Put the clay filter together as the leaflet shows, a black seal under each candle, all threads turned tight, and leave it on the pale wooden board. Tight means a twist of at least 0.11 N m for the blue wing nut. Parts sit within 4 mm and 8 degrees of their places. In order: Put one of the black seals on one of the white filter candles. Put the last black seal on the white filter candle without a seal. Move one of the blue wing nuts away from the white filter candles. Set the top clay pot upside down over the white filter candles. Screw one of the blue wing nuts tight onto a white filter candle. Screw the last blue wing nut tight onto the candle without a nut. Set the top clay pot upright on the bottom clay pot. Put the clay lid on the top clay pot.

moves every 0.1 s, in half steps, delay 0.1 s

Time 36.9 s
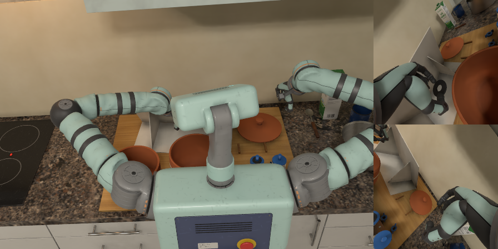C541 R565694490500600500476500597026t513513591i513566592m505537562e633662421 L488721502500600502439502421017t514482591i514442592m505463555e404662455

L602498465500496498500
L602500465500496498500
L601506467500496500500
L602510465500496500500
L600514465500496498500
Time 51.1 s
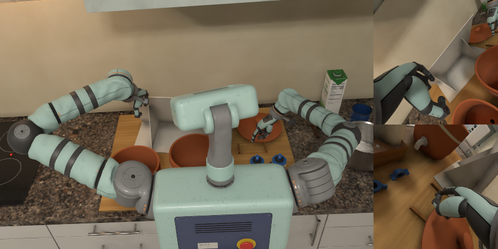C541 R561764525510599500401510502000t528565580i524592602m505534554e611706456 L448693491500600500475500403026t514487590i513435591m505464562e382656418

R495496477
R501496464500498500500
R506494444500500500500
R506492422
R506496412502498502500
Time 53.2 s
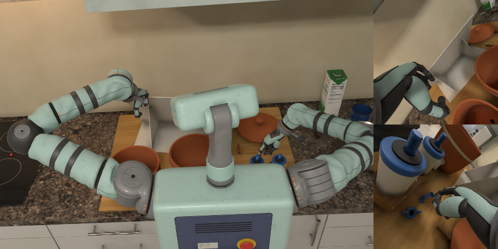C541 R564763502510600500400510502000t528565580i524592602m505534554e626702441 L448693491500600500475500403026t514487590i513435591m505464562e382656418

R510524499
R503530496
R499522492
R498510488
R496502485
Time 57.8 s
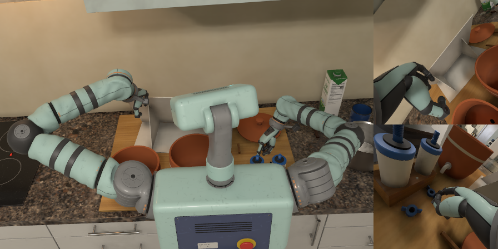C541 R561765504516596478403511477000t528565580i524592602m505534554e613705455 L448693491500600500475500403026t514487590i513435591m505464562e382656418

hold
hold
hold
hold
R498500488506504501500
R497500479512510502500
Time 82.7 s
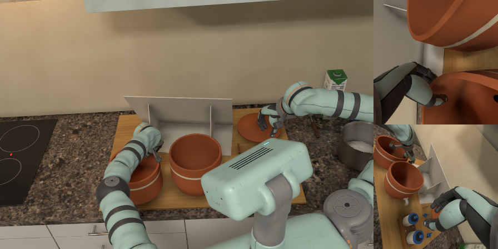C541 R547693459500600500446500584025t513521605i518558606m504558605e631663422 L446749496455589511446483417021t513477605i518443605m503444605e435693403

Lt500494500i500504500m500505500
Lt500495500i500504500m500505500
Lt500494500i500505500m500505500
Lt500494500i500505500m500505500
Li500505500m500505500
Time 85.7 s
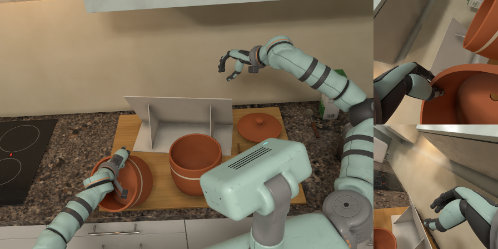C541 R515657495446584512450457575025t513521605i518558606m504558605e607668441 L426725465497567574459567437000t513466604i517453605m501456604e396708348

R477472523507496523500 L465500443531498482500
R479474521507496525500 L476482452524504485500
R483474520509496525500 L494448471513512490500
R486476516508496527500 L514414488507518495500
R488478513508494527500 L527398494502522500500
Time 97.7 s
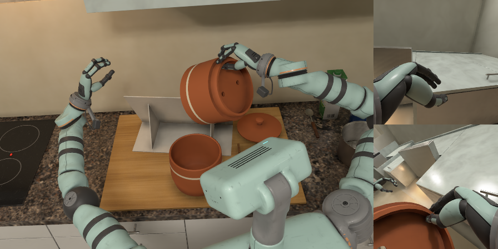C541 R514636473431555547462417540003t513529605i518543606m504546602e619666434 L431640482577482561511598515024t513479604i518442605m503442605e417686392

R525486524500536498500 L534492519478484511500
R525486524498536498500 L548498515476484511500
R525484526498536498500 L561502508476486511500
R525486528501536496500 L578508503476486511500
R523488525501536496500t509541475m499495497 L591512496478486511500
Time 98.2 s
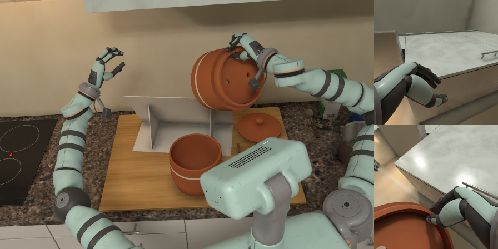C541 R522633483451556567476418552003t513529605i518543606m504546602e615662435 L443640488568505573500600494024t513479604i518442605m503442605e412684386

R523488523500534498500 L600516491480486511500
R521486521500530498500 L605520488481488509500
R517488521498528498500 L603520486483490510500
R516490518498526498500 L601520483485490508500
R514492516501524496500m501497498 L599522481485490508500
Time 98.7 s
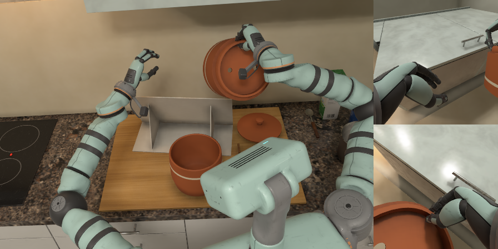C541 R529631492475557578492419557003t513528605i518543606m503545601e609659437 L473646487557526578493596474024t513479604i518442605m503442605e413686387

R514490514500524498500e475486505 L599524481485492508500
R512490514500522498500e477486503 L600524479487492506500
R511490512500520498500e475490505 L600524477489492507500
R513490512500520498500e477492505 L598522477489492507500
R511488510500518498500e475490505 L598522477489492507500
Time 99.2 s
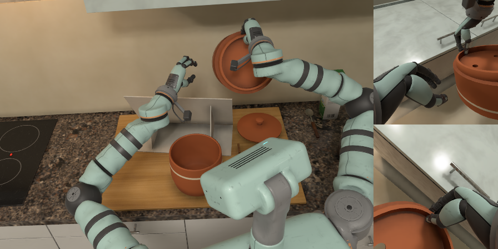C541 R533629498493558581503419558003t513528605i518543606m504545601e603657439 L501653482548539578489591461024t513479604i518442605m503442605e423687396

R509490509500516500500e477494505 L598524475489494505500
R509492507502516500500e477494505 L594524474489494505500
R509490507502516498500e479494503 L590524474491494505500
R505490505500514498500e477492503 L578520476491494505500
R502494500500510500500e484496502 L553514483494496503500e548502519
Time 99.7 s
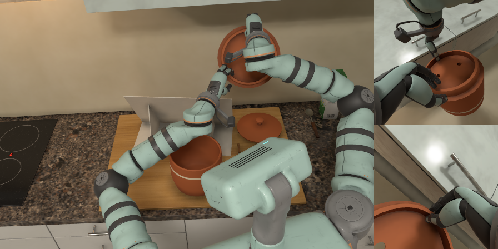C541 R537628502505557582510418557003t513528605i518543606m504545601e598656440 L524659477542548577488587452024t513479604i518442605m503442605e440687406

R501492496e490496501 L530508488e531502510
Re494496499 Le514498504
L499500492500500500500
hold
hold
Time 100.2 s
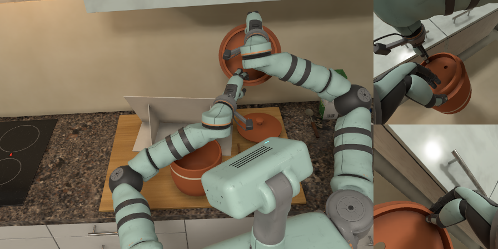C541 R537628503507557582512418556003t513528605i518543606m504545601e597655440 L530660476541550576488586450024t513479604i518442605m503442605e444688407

Rt509541474i497478488
hold
R497496490 L497498494
L495498493
R495494489
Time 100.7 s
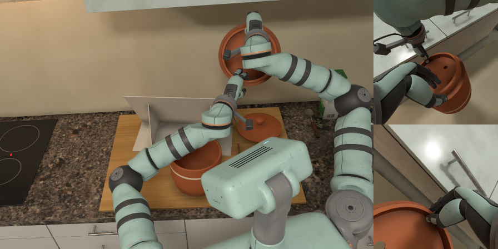C541 R537628503507557582512418556003t514529605i518543606m504545601e597656440 L530660476541550576487586450024t513479604i518442605m503442605e444687407

hold
hold
L504496499496494503500
L512496504493490505500
L510506513496492503500
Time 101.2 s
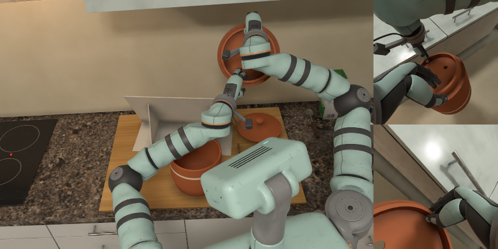C541 R537628503507557582512418556003t514529605i518543606m504545601e597655440 L531660477538553576488584448024t513479604i518442605m503442605e447685408

L507514521
L501514520
L498512512
L498506502
hold
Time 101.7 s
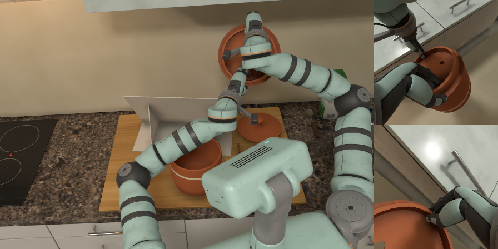C541 R537628503507557582512418556003t514529605i518543606m504545601e597655440 L532663483535554576488583446024t513479604i518442605m503442605e449686409

hold
hold
Lt500498500i500503500m500503500
Lt500495500i500505500m500505500
Lm500505500
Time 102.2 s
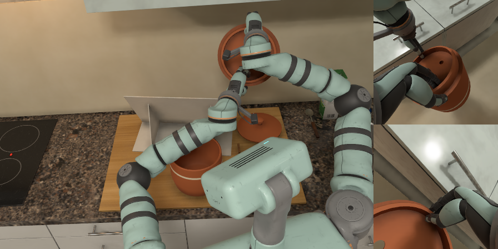C541 R537628503507557582512418556003t514529605i518543606m504545601e597655440 L532663483535554576488584446020t513478604i518445605m503445605e450686409

Lt500496500i500505500m500505500
Lt500496500i500505500m500505500
L499500494t500496500i500505500m500505500
Rt507541474m500497499 Lt500496500i500505500m500506500
Lt500496500i500506500m500506500
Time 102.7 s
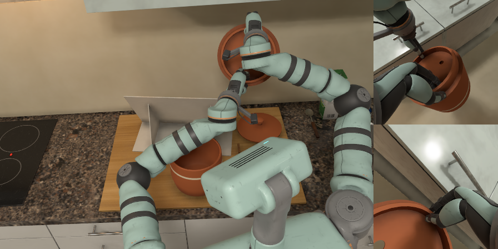C541 R537628503507557582512418556003t514529605i518543606m504545601e597655440 L532663483535554576488584446009t513472604i518451606m503451606e450686409

Lt500496500i500500499m500500499
Lt501487495i499510496m501505497
Lt503473487i498518491m501510494
Lt505465478i498526486m501515492
Lt505466479
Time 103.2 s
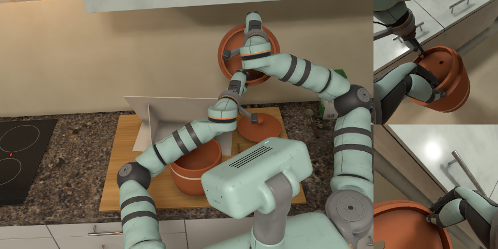C541 R537628503507557582512418556003t514529605i518543606m504545602e597655440 L532663483535554576488584446003t514469604i520453605m504453605e450686409

hold
hold
R499500492496502499500 L497504492496500501500
R501508492492502501500 L498508486492502501500
R503520492486502502500 L499514478484502502500
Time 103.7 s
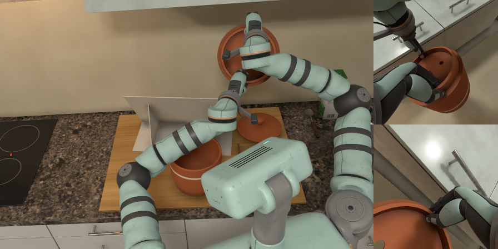C541 R537629503508559580513420558003t514529605i518543606m504545602e597656440 L532663482535556575487582445003t512469604i518453605m502453605e449686409

R507532495477504503500 L498520471475502503500
R509544495471504504500 L498524469471504504500
R511550495469504506500 L498528467469504506500e494464497
R512554498469504508500 L500528468469504508500e496466497
R512556498467506508500e502506502 L500528470467506508500e498472500
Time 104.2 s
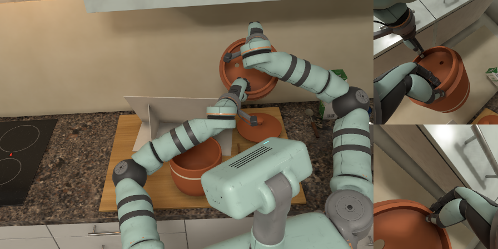C541 R540642504507577563518437575003t514529605i518544606m504545602e597659441 L532670475535574558482566427003t512469604i518454605m502453605e447680408

R512558498467506508500e500506502 L500528472467506508500
R513560496469506508500e506508501 L500526474467504508500
R513564496469506508500e504512503 L501528474467504508500
R515564496467504508500e506514503 L503528476469504508500
R517566496467504508500e510516501 L503528478468506510500
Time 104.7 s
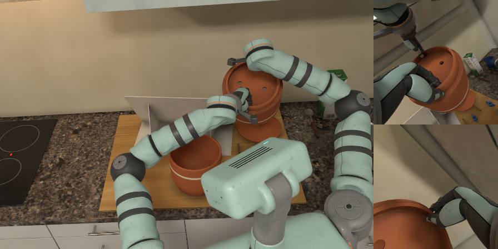C541 R543662504503593536526464590003t514529605i519544606m504546602e600663442 L533679469531590530474538411003t512469604i518454605m502453605e449675408

R517568494466506510500 L503528480468506510500
R515570494468506510500 L502530482468504510500
R515572494468506510500 L504530484468504510500
R515568492471506508500 L504528484471504508500
R513558492475504507500 L504524486477504509500
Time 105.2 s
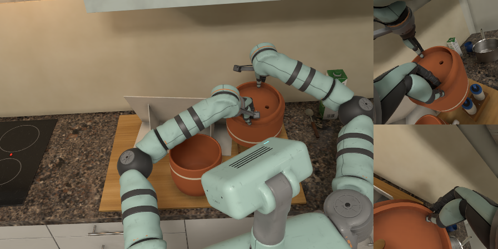C541 R548683502495600507533496594003t514530605i519544606m504546602e604669442 L535689465523597500468507406003t512469604i518453605m502453605e455673409

R509540493483502506500 L501516490483504506500
R505522495489502505500 L499508492490502503500
R501508494 Li498525486m503515492
Rm500495498 L497498492
hold
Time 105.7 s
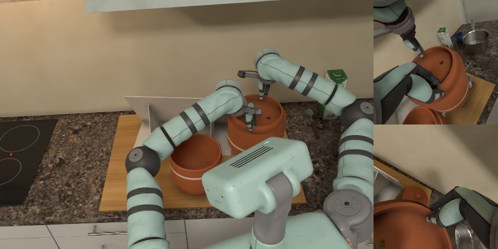C541 R549692501491599495535508593003t514530605i519544606m504546602e605671442 L535692463519597488465495406003t512469604i518453605m501453605e457673409

L497498494
L499498494
R504496497500496500500 L507500491500494500500
R509498495500490498500 L518500488500488500500
R515504494498480498500 L537504483498480500500m504516491
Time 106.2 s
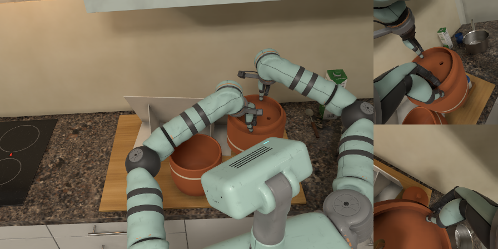C541 R550692501491599495533508594003t514530605i519544606m503546602e607672442 L537693463520597488468495405003t511469604i518454605m500453605e459672409

R517510490498472498500 L554510477498472500500
R516518488498466498500 L560518476498466498500
R512522489498464498500 L558522477498464498500m501514492
R499524492498464498500 L549522482498462498500
R489526492496464497500 L538522489500464498500
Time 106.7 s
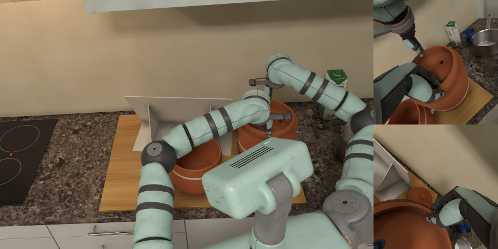C541 R554697499495599491505509599003t514530605i519545606m503546602e613678440 L552698459523597492496493400003t512469604i518454605m503453605e473667409

R487538494498474500500 L523536491500476498500
R493552495500488500500 L509554493500486498500
R497562496 L503564492m503516491
R496566497500498500500 L499566494
R498564498e502542498 L499564494
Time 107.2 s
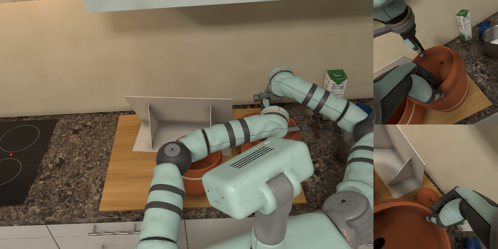C541 R552712499498599489489510599003t514530605i519545606m503546602e616687439 L556712458525597496512493401003t512469604i518454605m503453605e477672410

R499560496t506540475m501494497e500542498 L501562492m500514492
R499556496e500532498 L501558492
R499552496e500526498 L499552494
R497542496e500518498 L497542494
R496528497 L497530494
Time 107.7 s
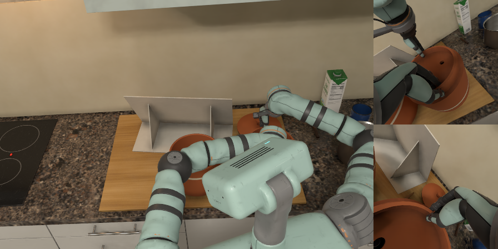C541 R553729498497599489489510599003t514530605i519545606m504546602e617697438 L556729458525597496512493401003t512469604i518454605m502453605e477681411

R496518497 L499518494
R499510496 L499510494
R499502496 L499504494
hold
hold
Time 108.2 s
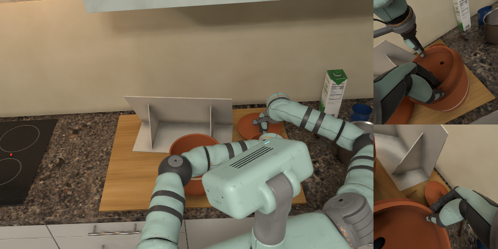C541 R553733498497599489489510599003t514530605i519545606m504546602e617698438 L556733458525597496512493401003t512469604i518454605m502453605e477683411

hold
R496496497 L499498494
R496498497498498498500 L501498494500498498500
R496500497498496498500 L501500494
R496504497 L501504494500498498500
R499506496 L501506494
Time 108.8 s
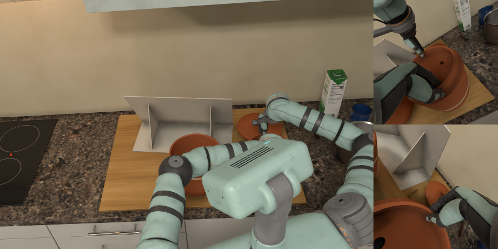C541 R552734498498599488488511599003t514530605i519545606m504546602e617699438 L557734458526596496513492401003t512469604i518454605m502453605e478684411

R499506496 L501506494
R498504498m500493496 L499506494
R496502497 L499506494
R496500497
R496500497 L499500494
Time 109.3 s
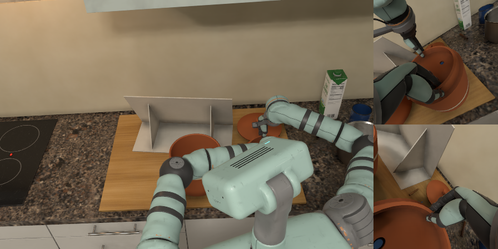C541 R552736498498599488488511599003t514530605i519545606m504546602e617700438 L557736458526596496513492401003t512469604i518454605m502453605e478685411

hold
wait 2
R498496498 L501498494
R498500498 L501502494
R499504496 L499506494
R499508496 L499508494500500500500e504488499
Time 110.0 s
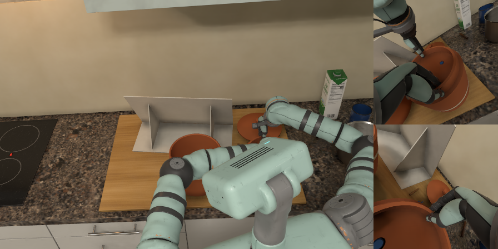C541 R552737498498599488488511599003t514530605i519545606m504546602e617701437 L557737458526596496513492401003t512469604i518454605m502453605e478686411

R496510497 L499510494e508484499
R496508497 L501510494e508490499
R498504498 L501506494e506490499
R498500498 L499502494e506484499
hold
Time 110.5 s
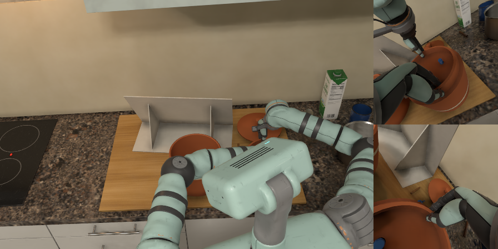C541 R552740498498599488488511599003t514530605i519545606m504546602e617702437 L557740458526597496513492401003t512469604i518454605m502453605e479683410

hold
Lt508466479i498525485m502515491
R498498498
R498506498t504531484i497482491m500495497 Lt505473487i498520490m501512494
Rt501512496i499494498m500498499 Lt501490496i499507497m499504498
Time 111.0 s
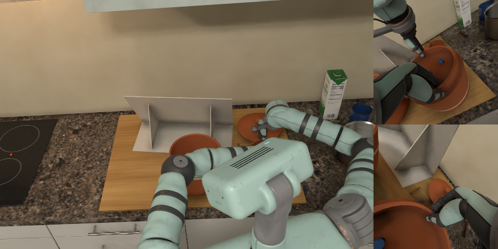C541 R552741498498599488488511599003t514530605i519545606m504546602e617702437 L557740458526597496514492401003t513469604i518454605m504453605e479683410

Rt500499500i500501500m500501500 Lt499500500i500499500m499499500
R498502498t500499500i499501500m500501500 Lt499501500i500499500m500499500
Rt500499500i500502500m500502501 Lt500502500i500499500m500498500
Rt500499500i500503500m500503501 Lt500502500i500499500m499498500
Rt500496499i500508499m500507501 Lt500505500i500495500m500495500
